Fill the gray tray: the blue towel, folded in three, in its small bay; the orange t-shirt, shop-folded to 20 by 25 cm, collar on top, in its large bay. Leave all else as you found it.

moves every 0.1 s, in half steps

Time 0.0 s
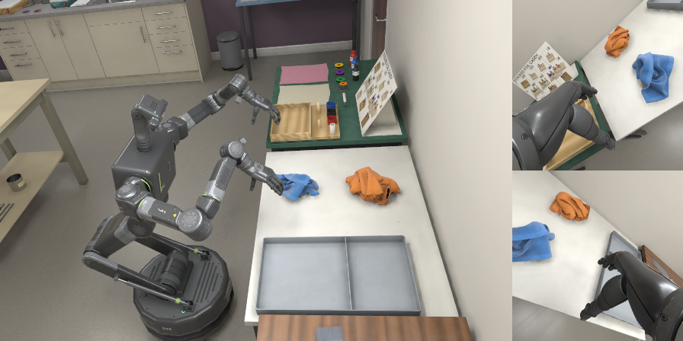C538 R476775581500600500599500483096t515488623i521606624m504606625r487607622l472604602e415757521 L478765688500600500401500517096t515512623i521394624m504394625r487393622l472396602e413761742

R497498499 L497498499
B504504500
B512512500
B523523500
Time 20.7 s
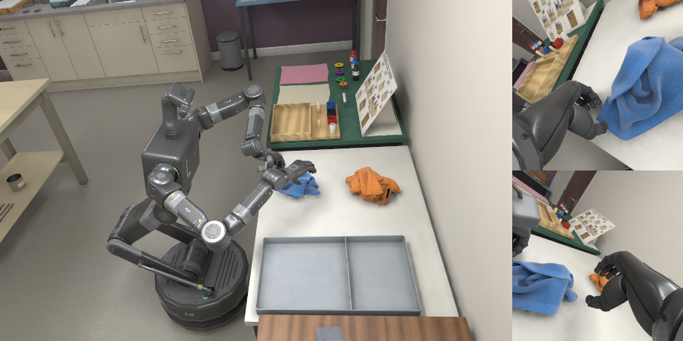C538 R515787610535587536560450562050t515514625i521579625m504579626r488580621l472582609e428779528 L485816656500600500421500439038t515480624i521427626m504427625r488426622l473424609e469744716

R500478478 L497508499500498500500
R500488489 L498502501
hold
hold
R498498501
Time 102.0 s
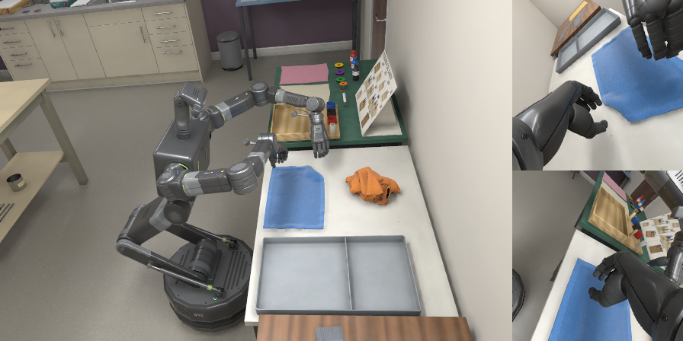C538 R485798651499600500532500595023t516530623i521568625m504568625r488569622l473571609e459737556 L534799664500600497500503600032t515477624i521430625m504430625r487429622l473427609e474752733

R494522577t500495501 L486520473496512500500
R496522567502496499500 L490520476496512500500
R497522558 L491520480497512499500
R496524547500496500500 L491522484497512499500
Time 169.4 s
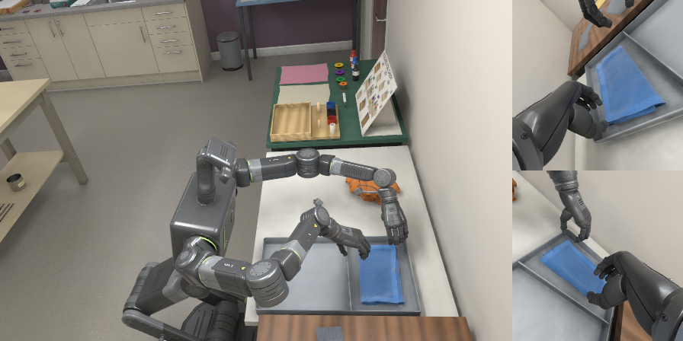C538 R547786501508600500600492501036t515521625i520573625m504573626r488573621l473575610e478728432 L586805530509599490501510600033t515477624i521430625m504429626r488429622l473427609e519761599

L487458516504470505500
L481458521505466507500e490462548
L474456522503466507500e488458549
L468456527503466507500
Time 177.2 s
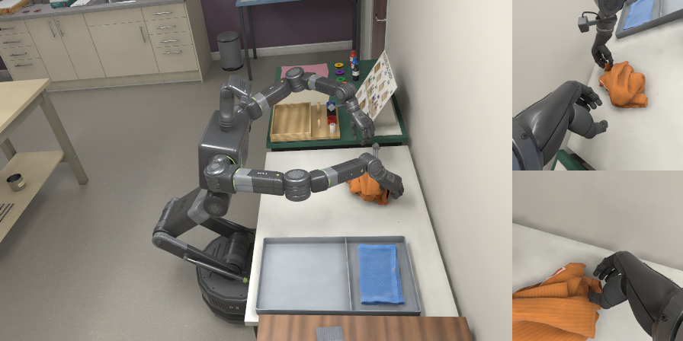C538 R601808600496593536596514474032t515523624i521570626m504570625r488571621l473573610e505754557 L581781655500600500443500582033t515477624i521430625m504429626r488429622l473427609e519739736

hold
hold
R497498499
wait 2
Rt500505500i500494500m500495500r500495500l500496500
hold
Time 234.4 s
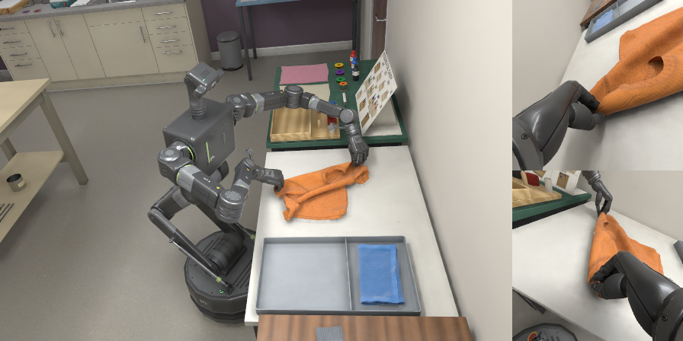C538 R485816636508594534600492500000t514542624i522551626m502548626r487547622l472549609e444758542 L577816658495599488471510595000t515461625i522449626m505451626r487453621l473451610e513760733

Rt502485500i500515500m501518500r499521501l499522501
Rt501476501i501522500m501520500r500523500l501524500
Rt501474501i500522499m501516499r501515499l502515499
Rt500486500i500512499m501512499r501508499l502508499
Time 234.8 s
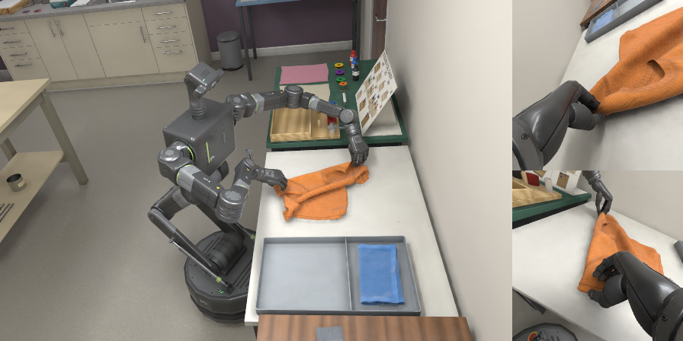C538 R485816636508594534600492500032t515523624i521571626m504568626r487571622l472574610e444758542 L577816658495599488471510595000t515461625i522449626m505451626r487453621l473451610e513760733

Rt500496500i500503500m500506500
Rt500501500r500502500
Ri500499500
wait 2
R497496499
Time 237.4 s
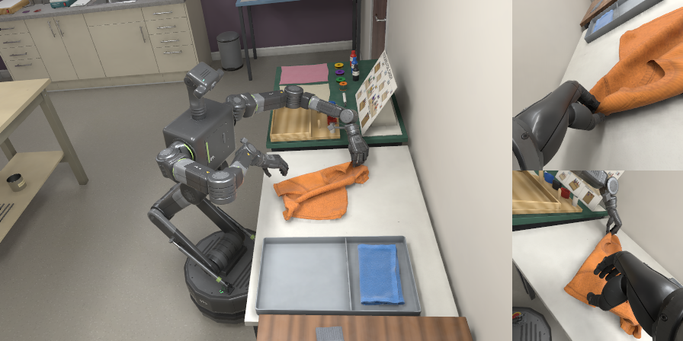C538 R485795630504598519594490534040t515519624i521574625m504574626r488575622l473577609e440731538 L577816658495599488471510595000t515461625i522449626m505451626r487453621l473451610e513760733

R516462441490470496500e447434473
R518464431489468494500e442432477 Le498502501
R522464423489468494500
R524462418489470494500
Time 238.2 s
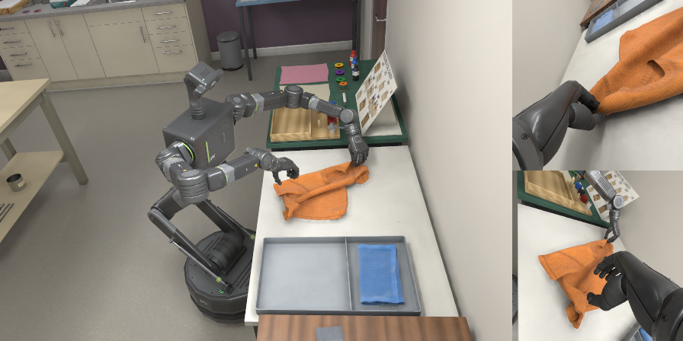C538 R495781600506600507572491569040t515519624i521574625m504574626r488575622l473577609e420720526 L577816658495599488471510595000t515461625i522449626m505451626r487453621l473451610e513760733

hold
hold
hold
R496498500
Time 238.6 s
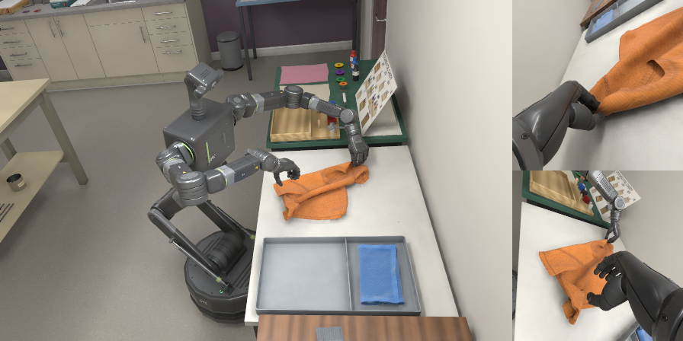C538 R496780599506600506571491570040t515519624i521574625m504574626r488575622l473577609e420720526 L577816658495599488471510595000t515461625i522449626m505451626r487453621l473451610e513760733

hold
hold
hold
hold
hold
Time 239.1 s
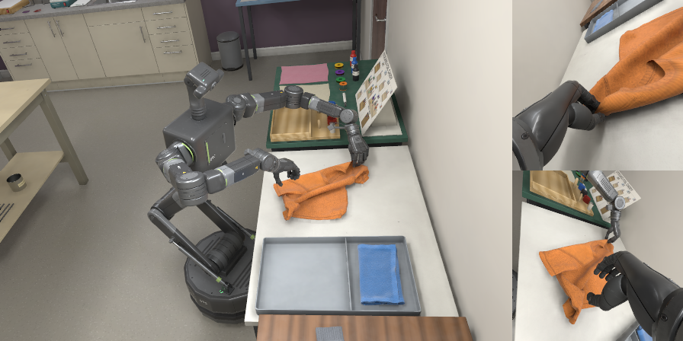C538 R496780599506600506571491570040t515519624i521574625m504574626r488575622l473577609e420720526 L577816658495599488471510595000t515461625i522449626m505451626r487453621l473451610e513760733

R509506516500492500500t500504500i500495500m500494499r500495500l500496500
R522514532498486501500
R538524553498476501500t500504500m500495500r500495500
R547528565496470500500t500499500i499500500m500501500l500497500
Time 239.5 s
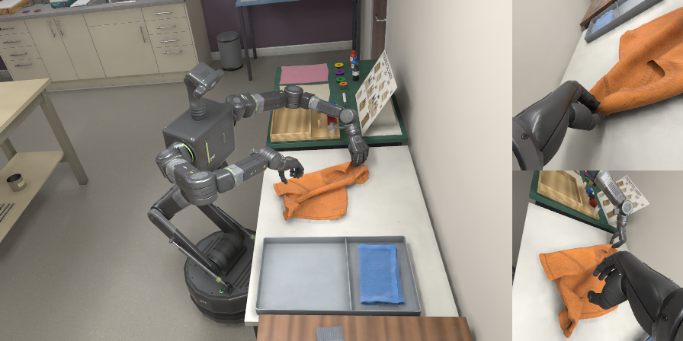C538 R501784606505600506562493578031t515523624i521569625m504569625r488569622l473573609e427723529 L577816658495599488471510595000t515461625i522449626m505451626r487453621l473451610e513760733

R548534571496466502500t500506499i500497499m500499500e588540554
R546532567496466502500t500501500i500499500l500499500
R542532563498466501500t500503500i500498500m500499500l500499500
R540532557497466499500t501511498i500494499m500497499
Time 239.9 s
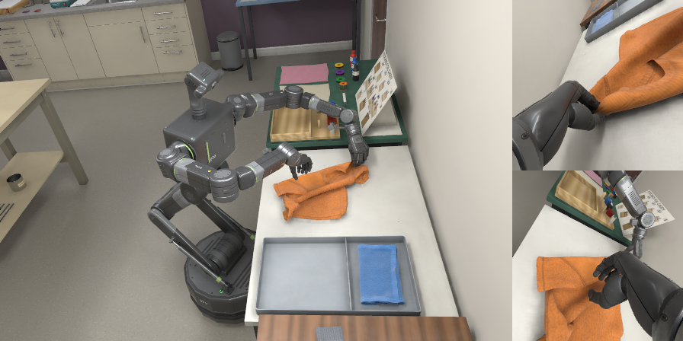C538 R509790618502600504545495589028t515525624i521568625m504568625r488569622l473571609e443732540 L577816658495599488471510595000t515461625i522449626m505451626r487453621l473451610e513760733

R535532550497466499500t500501500i501500500m500499500
R530532546497466499500t500497501i500502501m500501501
R525534539496466502500m500502501e546538563
R521532530496468502500e539532562
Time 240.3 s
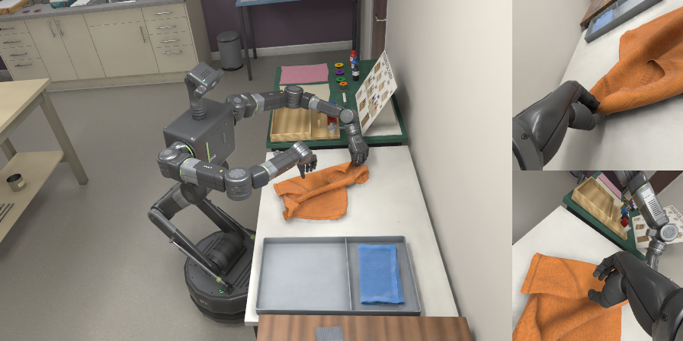C538 R517798628501600502520498598028t515526624i521568626m504568625r488569622l473571610e454742552 L577816658495599488471510595000t515461625i522449626m505451626r487453621l473451610e513760733

R514532522496466500500e532532556
R509532516497468499500e526532550
R503534507498472501500
R501530502498480501500
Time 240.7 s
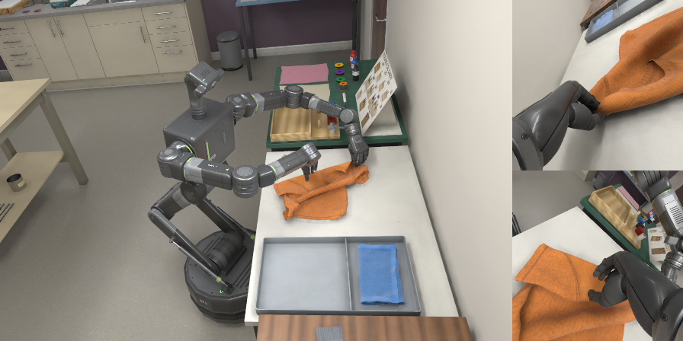C538 R519804631500600500501500600028t515525624i521569626m504569625r488569622l473571610e459748562 L577816658495599488471510595000t515461625i522449626m505451626r487453621l473451610e513760733

R497532499500486500500
R497532499499488498500
R497532499499488498500
R496530500500488500500e504534520
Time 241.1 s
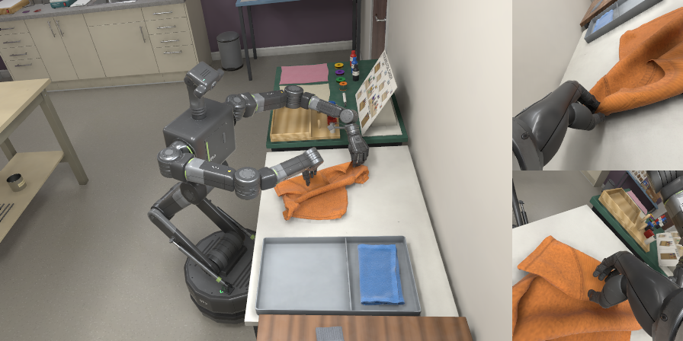C538 R519811630500600500490500600028t515525624i521568626m504569625r488569622l473571610e460753565 L577816658495599488471510595000t515461625i522449626m505451626r487453621l473451610e513760733

R497526499500490500500e503534518
R497518499500492500500
R497508499
hold
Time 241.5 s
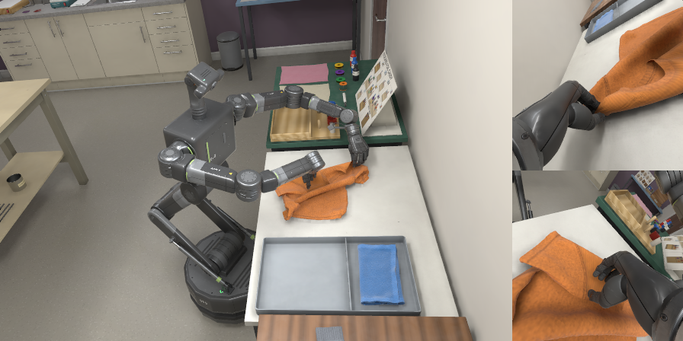C538 R519815631500600500486500599028t515525625i521568626m504569625r488569622l473571610e460757567 L577816658495599488471510595000t515461625i522449626m505451626r487453621l473451610e513760733

hold
hold
R498500501
R498504501
R497508499
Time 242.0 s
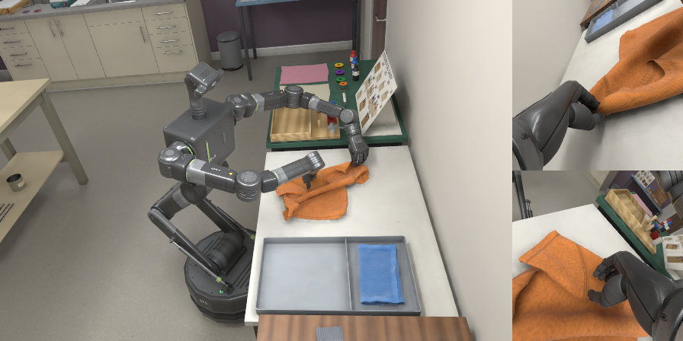C538 R519816631500600500486500599028t515525625i521568626m504569625r488569622l473571610e460758567 L577816658495599488471510595000t515461625i522449626m505451626r487453621l473451610e513760733

R497510499
R497510499
R498510501
R497508499
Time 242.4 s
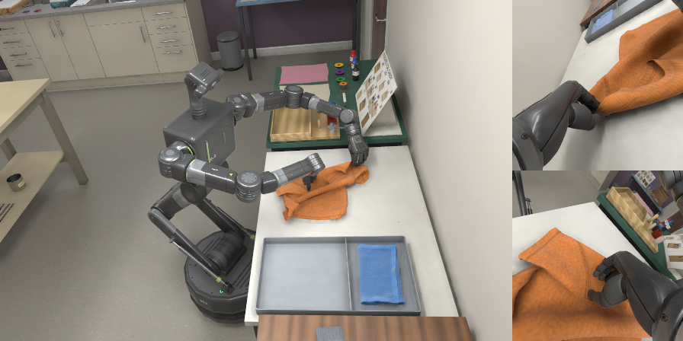C538 R519818631500600500486500599028t515525624i521568626m504569625r488569622l473571610e460759568 L577816658495599488471510595000t515461625i522449626m505451626r487453621l473451610e513760733

R496510500
R497508499
R497506499
R497504499
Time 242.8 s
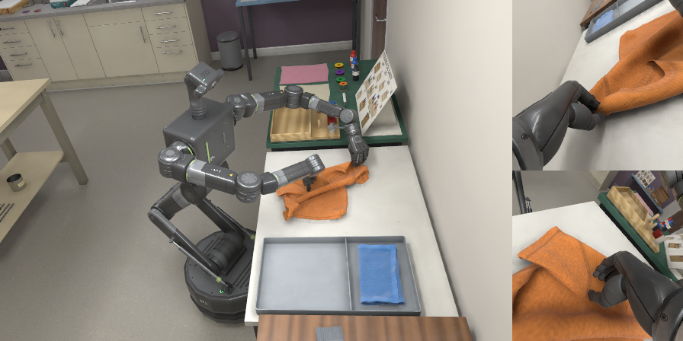C538 R519819631500600500486500599028t515525625i521568626m504568625r488569622l473571610e460760568 L577816658495599488471510595000t515461625i522449626m505451626r487453621l473451610e513760733

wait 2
Rt500501500i501501500
hold
Rt500506500i500494500m500495500r500495500l500495500
Ri500495500
R497502499t500506500i500494500m500495500r500495500l500495500
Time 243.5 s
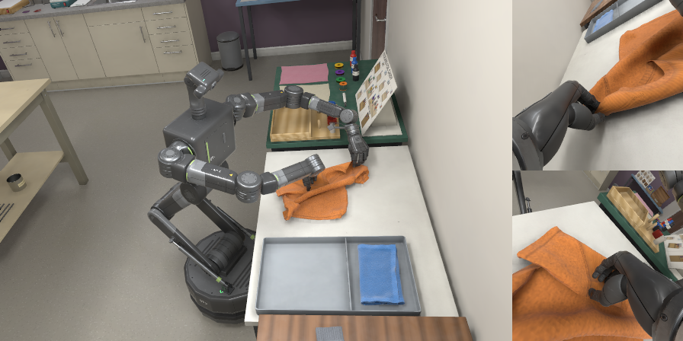C538 R519819631500600500486500599020t515529625i521564626m504564625r488565622l473566610e460760568 L577816658495599488471510595000t515461625i522449626m505451626r487453621l473451610e513760733

R497502497t500505500i500494500m500495500r500495500l500494500
Rt500506500i500494500m500495500r500495500l500494500
R497502497t500506499i500494499m500495500r500495500l500494500
Rt500507499i500493499m500495500r500495500l500494500
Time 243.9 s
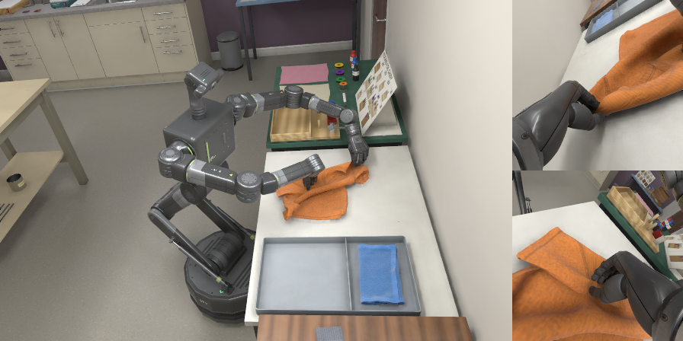C538 R519819631500600500486500599011t515533625i521559626m504560625r488559622l472560610e460760568 L577816658495599488471510595000t515461625i522449626m505451626r487453621l473451610e513760733

Rt500506500i500494500m500495500r500495500l500494500
Ri500495500m500495500r500495500l500494500
Rt500506500i500494500m500495500r500495500l500494500
Rt500508499i500493499m500494500r500495500l500495499
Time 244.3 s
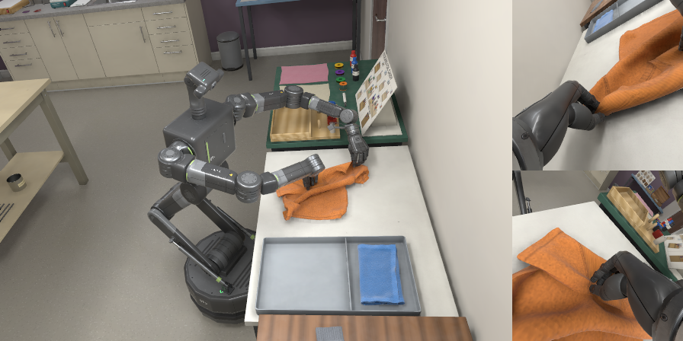C538 R519819631500600500486500599002t515537626i521553626m504554626r487552622l472551610e460760568 L577816658495599488471510595000t515461625i522449626m505451626r487453621l473451610e513760733

Rt500509499i500493498m500494500r500494500
Rt500505498m500494499
Rt500513496i499493498m500497498
R498502496t502528489i498487494m501493496
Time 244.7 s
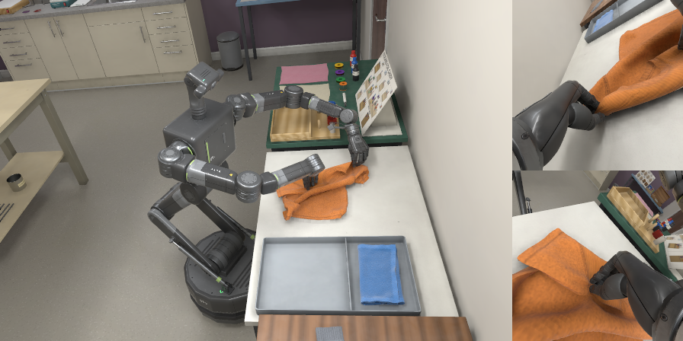C538 R519819631500600500486500599000t515536626i522550626m504550626r487548622l472549609e460760568 L577816658495599488471510595000t515461625i522449626m505451626r487453621l473451610e513760733

Rt504540482i497481491m501491495
Rt505542479i496478489m501490494
R497502499
Rm500489494
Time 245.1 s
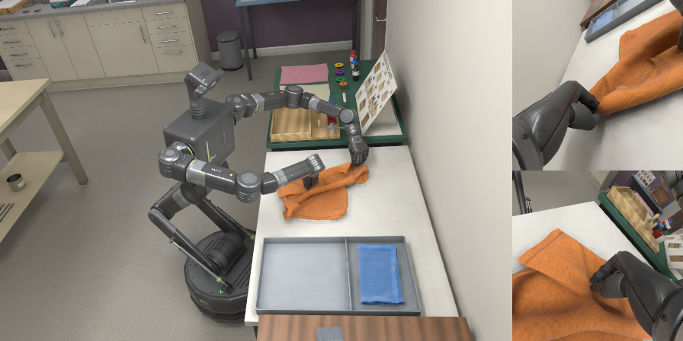C538 R519819631500600500486500599000t515540625i522551626m506551626r487547622l472549609e460760568 L577816658495599488471510595000t515461625i522449626m505451626r487453621l473451610e513760733

Rt505539480
hold
hold
R497504499
hold
R497502499
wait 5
R497494499
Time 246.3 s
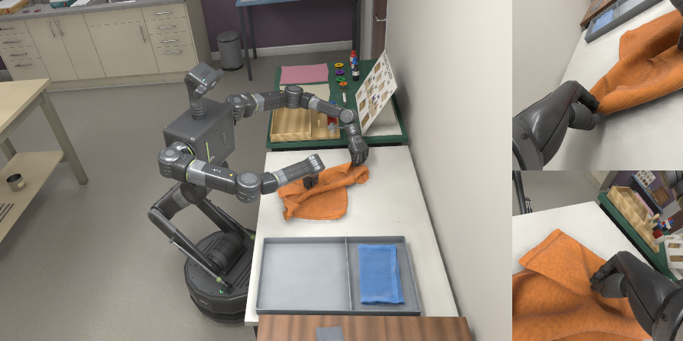C538 R519819631500600500486500599000t514541625i522551626m503551626r487547622l472549609e460760568 L577816658495599488471510595000t515461625i522449626m505451626r487453621l473451610e513760733

R496488502
R496480502
R495472504
R494468507
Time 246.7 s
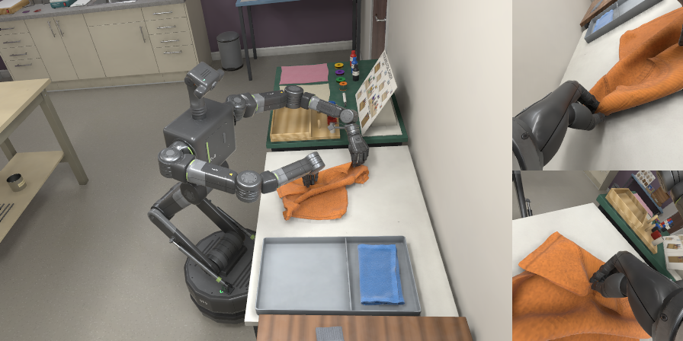C538 R519816631500600500486500599000t514542625i522551626m502551626r487547622l472549609e460759568 L577816658495599488471510595000t515461625i522449626m505451626r487453621l473451610e513760733

R494468511
R494470511
R493472514
R494474516
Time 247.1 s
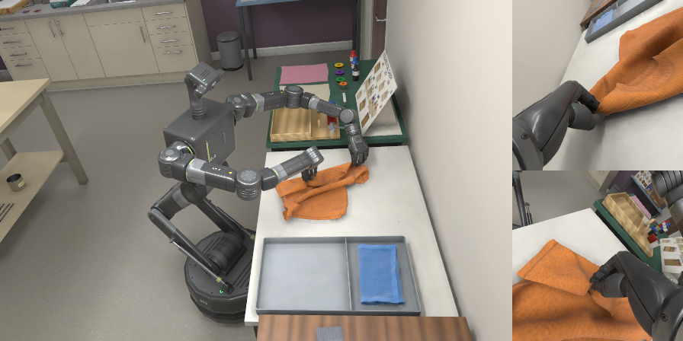C538 R518811633500600500486500599000t514542625i522551626m502551626r487547622l472549609e461756567 L577816658495599488471510595000t515461625i522449626m505451626r487453621l473451610e513760733

R494474518
R493474518
R492474521
R492476523e505482511
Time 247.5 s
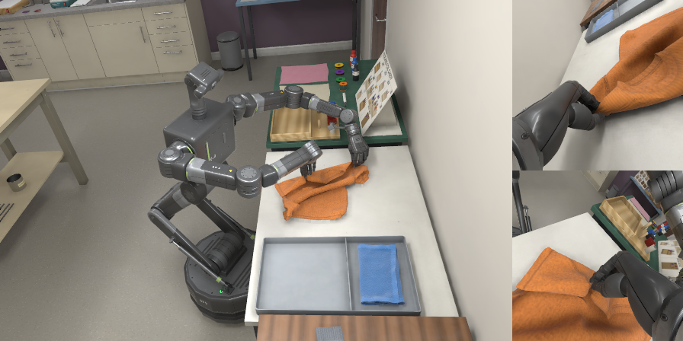C538 R517806637500600500486500599000t514542625i522551626m502551626r487547622l472549609e461754569 L577816658495599488471510595000t515461625i522449626m505451626r487453621l473451610e513760733

R492478523
R493482518
R492486517
hold
